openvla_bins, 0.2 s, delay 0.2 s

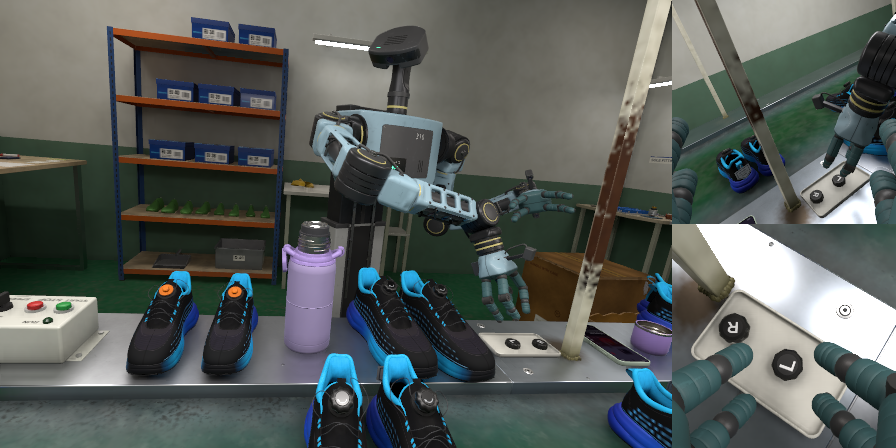R 385 192 778, 27 95 -17, -75 9 -65, 36, tips 19 -26 131, 19 26 131, -19 26 131, -19 -27 131. L 540 -42 939, -34 23 -91, -91 17 38, 112, tips 19 66 131, 19 -66 131, -19 -66 131, -19 66 131. Base. Camera 399, 9 -97 -21

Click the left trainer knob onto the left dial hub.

126 128 129 128 128 128 85 128 128 128 128 128 128 128 128 128 128 128 128 128 128 128 128 128 128 255 128 128 128 128 128 128 128 128 128 128 128 128 128 128 128
